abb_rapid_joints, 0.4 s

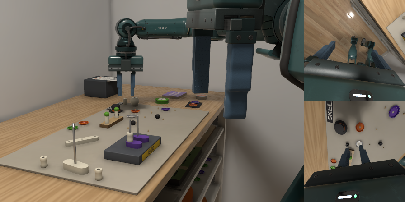R joints 67 82 -68 88 -93 89 -81, 410 -525 938, 1 1 -100, -100 7 -1, 29. L joints 104 51 -80 123 -71 103 -105, 348 182 1085, 0 0 -100, 0 -100 0, 110. Torso joints 392. Base. Camera 471 535 1165, -13 -96 -24, -99 14 0
T_ROB_R: MoveAbsJ [66.8,82.4,-67.6,88.1,-92.7,88.6,-81.0], vmax, fine, tool0;
T_ROB_R: g_MoveTo 29.0;
T_ROB_L: MoveAbsJ [103.9,51.1,-79.8,122.9,-70.9,102.5,-105.3], vmax, fine, tool0;
T_ROB_L: g_MoveTo 110.0;
Set_torso [392.3];
Set_base [0.0,0.0,0.0];

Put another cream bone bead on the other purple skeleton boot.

T_ROB_R: MoveAbsJ [65.8,79.1,-66.6,63.4,-93.8,87.2,-109.5], vmax, fine, tool0;
